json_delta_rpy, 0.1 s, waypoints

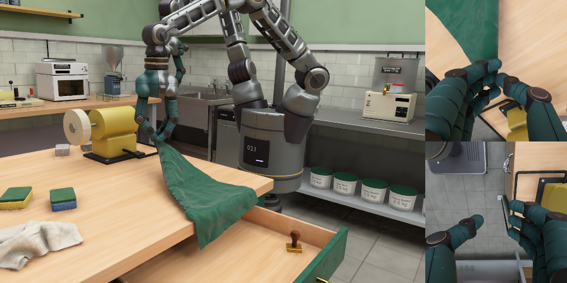R 429 -353 1173, 0 0 -100, 100 0 0, 56, tips 0 -44 232, 37 41 235, 0 41 235, -37 41 235. L 763 -63 1030, 0 1 -100, 84 -54 -1, 0, tips 0 13 232, 37 0 232, 0 -14 236, -37 0 233. Camera 1577 843 1308, -76 -60 -24, -63 78 4

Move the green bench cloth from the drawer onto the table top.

{"right": {"position": {"x": -0.2, "y": -0.2, "z": 0.0}, "rotation": {"roll": -0.3, "pitch": -0.1, "yaw": 0.7}, "thumb": {"thumb_x": 0.0, "thumb_y": 0.1, "thumb_z": 0.1}, "index": {"index_x": 0.0, "index_y": 0.4, "index_z": 0.1}, "middle": {"middle_x": 0.0, "middle_y": 0.4, "middle_z": 0.1}, "ring": {"ring_x": 0.0, "ring_y": 0.4, "ring_z": 0.1}}, "left": {"position": {"x": -40.2, "y": -63.5, "z": -44.9}, "rotation": {"roll": -0.4, "pitch": -0.1, "yaw": -0.5}, "thumb": {"thumb_x": 0.0, "thumb_y": -10.0, "thumb_z": -4.6}, "index": {"index_x": 0.0, "index_y": 0.1, "index_z": 0.0}, "middle": {"middle_x": 0.0, "middle_y": 10.3, "middle_z": -3.7}, "ring": {"ring_x": 0.0, "ring_y": -1.0, "ring_z": 0.2}}}
